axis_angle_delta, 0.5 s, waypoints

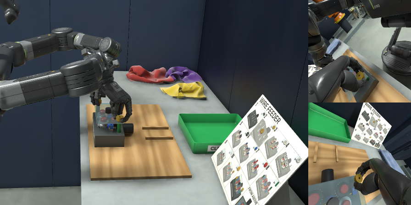R 514 -45 122, 0 0 -100, 76 -65 0, 20, tips 15 29 124, 24 64 125, 6 64 125, -10 42 56, -22 41 51. L 442 117 122, 0 0 -100, 36 93 1, 19, tips 17 -29 124, 24 -63 125, 6 -65 125, -10 -43 56, -22 -42 51. Base. Camera 339 -1445 762, 19 91 -38, 98 -18 8

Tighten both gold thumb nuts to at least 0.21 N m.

right position: 0.0 -0.1 0.1; rotation: -0.01 0.00 -1.00 23.0; gripper: 0.5; thumb: 0.0 1.8 -0.6; index: -0.2 -0.9 -0.3; middle: -0.1 -0.7 -0.2; ring: 0.0 0.0 0.0; little: 0.0 0.0 0.0
left position: 0.3 -0.1 0.1; rotation: -0.01 0.01 -1.00 24.9; gripper: 0.4; thumb: -0.5 -1.8 -0.6; index: -0.2 0.8 -0.3; middle: -0.1 1.1 -0.4; ring: 0.0 0.0 0.0; little: 0.1 0.1 0.1
base: 0.0 0.0 0.0
